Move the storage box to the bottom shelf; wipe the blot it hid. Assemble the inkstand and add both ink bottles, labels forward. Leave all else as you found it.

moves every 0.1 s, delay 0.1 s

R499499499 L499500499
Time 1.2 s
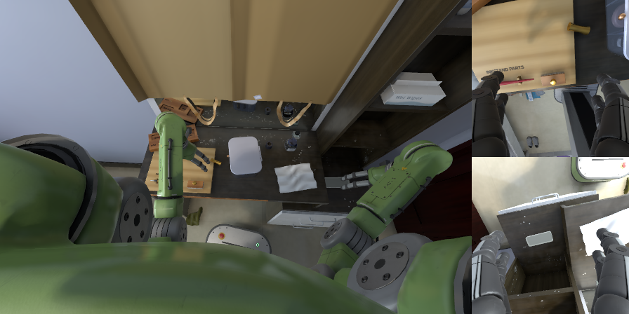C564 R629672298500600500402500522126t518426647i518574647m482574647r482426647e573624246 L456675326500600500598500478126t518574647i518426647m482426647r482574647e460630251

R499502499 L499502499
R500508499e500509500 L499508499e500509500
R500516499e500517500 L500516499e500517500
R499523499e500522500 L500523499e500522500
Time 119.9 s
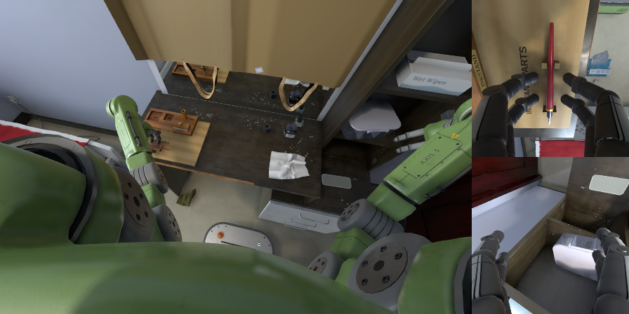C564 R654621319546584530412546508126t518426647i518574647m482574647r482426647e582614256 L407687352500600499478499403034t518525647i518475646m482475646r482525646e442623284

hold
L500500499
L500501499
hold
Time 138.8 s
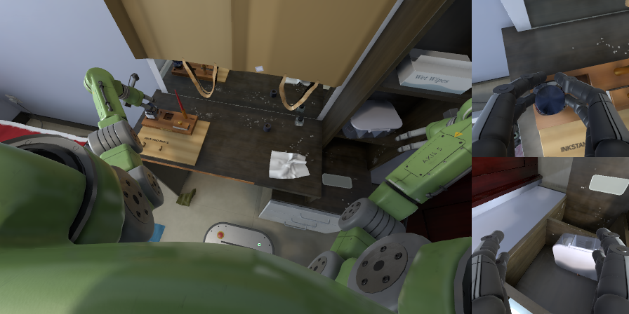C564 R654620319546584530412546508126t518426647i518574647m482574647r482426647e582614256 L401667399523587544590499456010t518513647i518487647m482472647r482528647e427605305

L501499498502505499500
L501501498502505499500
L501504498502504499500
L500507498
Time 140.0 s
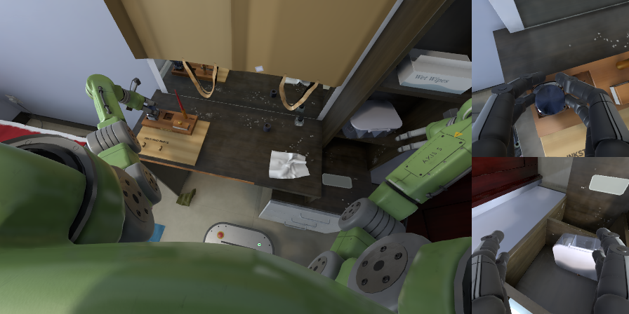C564 R654620319546584530412546508126t518426647i518574647m482574647r482426647e582614256 L402672399528585545586500449017t518516647i518483646m482470647r482530647e425606306

Lt500516500i500487501r500510500
Li500487500m500499499r500500499
Lm500504499r500496499
Lm500505500r500495500
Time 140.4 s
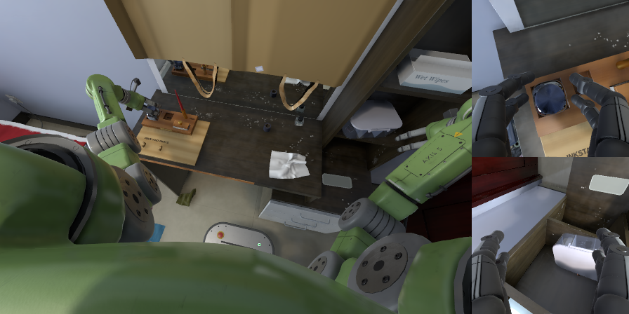C564 R654620319546584530412546508126t518426647i518574647m482574647r482426647e582614256 L402672399528585545586499449051t518535647i518468647m482459647r482540647e425606306

Lt500501500m500503500r500497500
Lm500502500
Li500499500
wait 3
L501499499
L502499499
hold
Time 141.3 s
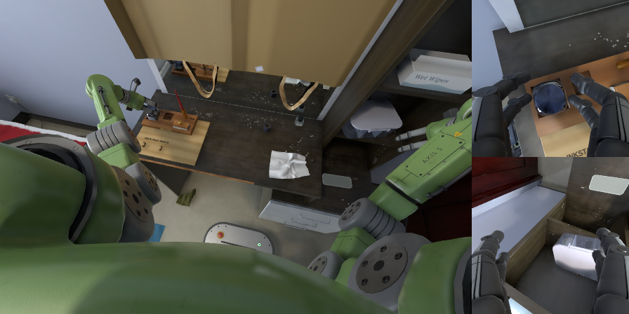C564 R654620319546584530412546508126t518426647i518574647m482574647r482426647e582614256 L402672399528585545586499449056t518536647i518464647m482464647r482536647e425606306

hold
hold
Lt500505500i500494500m500495500r500505500
Lt500511500i500489500m500489500r500511500
Lt500516500i500484500m500484500r500516500
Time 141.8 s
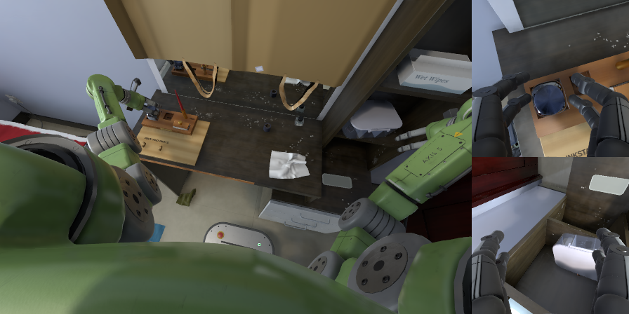C564 R654620319546584530412546508126t518426647i518574647m482574647r482426647e582614256 L402672399528585545586499449061t518539647i518462647m482462647r482538647e425606306

Lt500515500i500482500m500482500r500518500
Lt500517500i500481500m500482500r500518500
Lt500518500i500482500m500484500r500516500
Lt500516500i500485500m500486500r500514500
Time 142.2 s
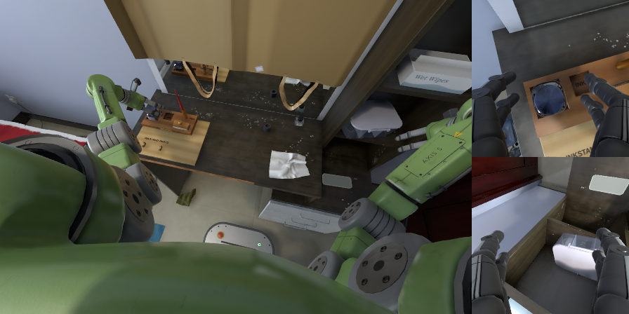C564 R654620319546584530412546508126t518426647i518574647m482574647r482426647e582614256 L402672399528585545586499449103t518559647i518440647m482441647r482559647e425606306

Lt500516497i500482496m500482496r500518496
Lt500517493i500482492m500480492r500520492
Lt500506496i500501500m500501500r500499500
L499494496t500481502i500512502m500510502r500490502
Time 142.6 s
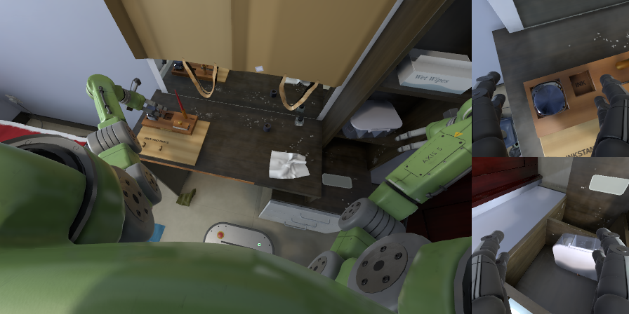C564 R654620319546584530412546508126t518426647i518574647m482574647r482426647e582614256 L402672399528585545586499449126t518581642i518419643m482420643r482580643e425606306

L498487493t500476504i500511504m500510504r500489504
L499474489499503502500t500482503i500507502m500507502r500493502
L503464486498508505500i500508501m500509501r500491501
L516465490496516511500i500513500m500512500r500488500
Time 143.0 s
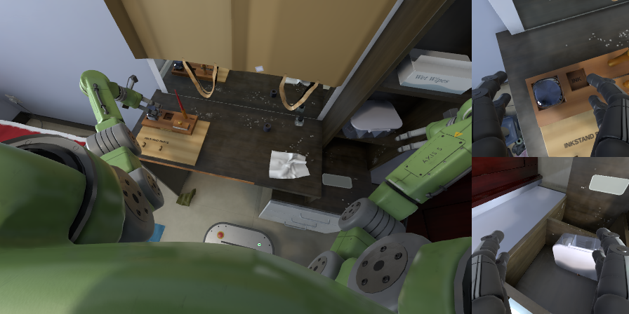C564 R654620319546584530412546508126t518426647i518574647m482574647r482426647e582614256 L402664396527586544584501446111t518558646i518431647m482431647r482569647e426606304

L531472497494524516500t500499500i500512500m500511500r500489500
L539478501494529518500t500498500i500511500m500511500r500489500
L540481500494530518500t500497500i500512500m500511500r500489500
L538483497494531517500t500495500i500512500m500511500r500489500
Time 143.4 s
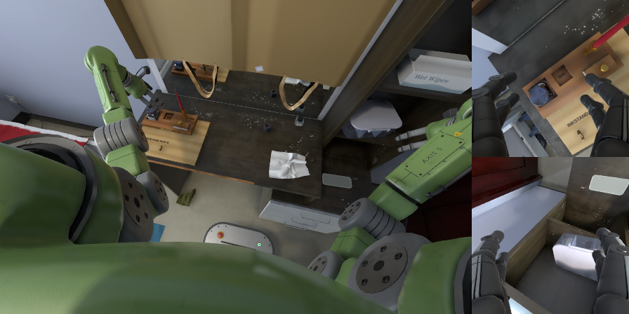C564 R654620319546584530412546508126t518426647i518574647m482574647r482426647e582614256 L414654395519594529559513420094t518556647i518446647m482445647r482554647e433601306

L535484495495531516500t500493500i500512500m500511500r500489500
L534485494495531515500t500492500i500511500m500512500r500488500
L534487493495531515500t500492500i500505500m500505500r500495500
L534489493495532514500t500492500i500504500m500505500r500495500
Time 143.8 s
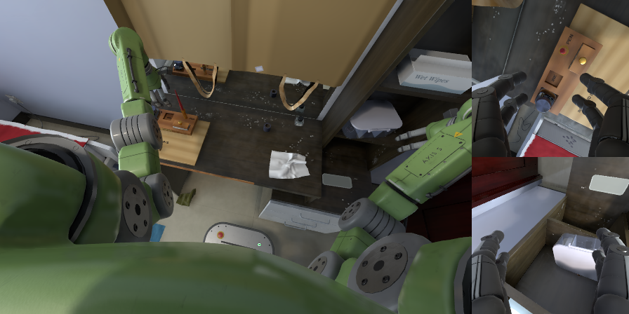C564 R654620319546584530412546508126t518426647i518574647m482574647r482426647e582614256 L428647392506598516514515402072t518548647i518460647m482459647r482541647e443599308

L533490492495532513500t500491500i500502500m500503500
L531490491495531513500t501500500i500506499m500506499r500494499
L531491491495531513500t500488498i500522495m500523495r500477495
L531492490494532512500t500497500i500500501m500501500r500499500
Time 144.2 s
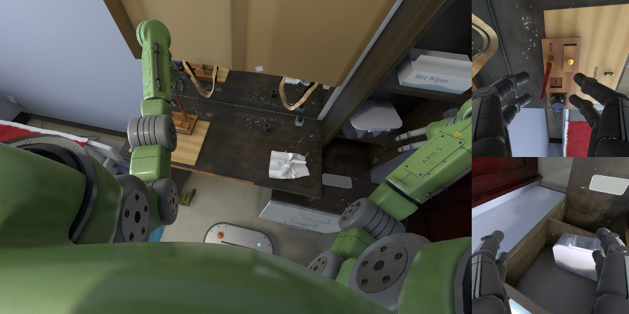C564 R654620319546584530412546508126t518426647i518574647m482574647r482426647e582614256 L443643389490599509460505409056t519540647i518468646m482468646r482532646e455599308

L531493489493532512500i500495501m500495501r500505501
L530494489493532512500
L529495488493532512500
L528494488493532511500
